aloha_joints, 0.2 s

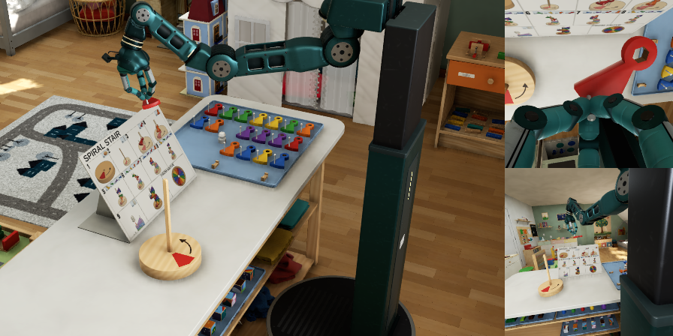R joints -27 75 57 17 -109 155, 581 267 405, -14 -19 -97, -47 -85 23, 0, tips 0 -6 152, 7 4 152, -7 4 152. Torso joints 655. Base. Camera -529 1862 1327, 37 -77 -52, -90 -43 1
[-0.463, 1.306, 0.989, 0.295, -1.900, 2.703, 0.00, 0.000, -0.006, 0.152, 0.007, 0.004, 0.152, -0.007, 0.004, 0.152, 0.655, 0.000, 0.000, 0.000]

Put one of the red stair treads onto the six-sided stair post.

[-0.585, 1.300, 1.004, 0.259, -1.854, 2.742, 0.00, 0.000, 0.006, 0.145, -0.009, -0.005, 0.141, 0.009, -0.005, 0.141, 0.655, 0.000, 0.000, 0.000]
